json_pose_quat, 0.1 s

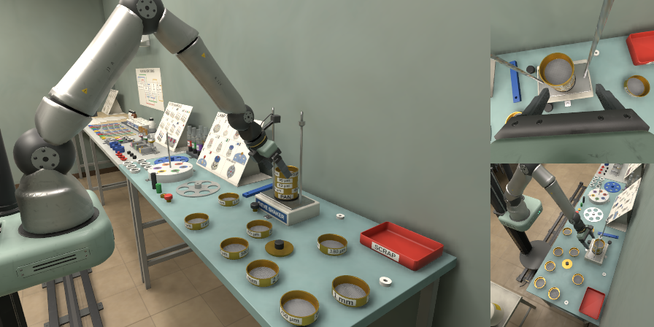R 655 -29 174, 57 -3 -82, -6 -100 0, 91. Base. Camera 44 -810 500, 51 81 -29, 84 -54 -3
{"arm": {"position": [0.655, -0.029, 0.174], "rotation": [0.008, 0.953, -0.028, 0.301], "gripper": 0.091}, "base": [0.000, 0.000, 0.000]}

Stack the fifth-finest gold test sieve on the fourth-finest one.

{"arm": {"position": [0.643, -0.076, 0.158], "rotation": [0.008, 0.953, -0.027, 0.301]}}
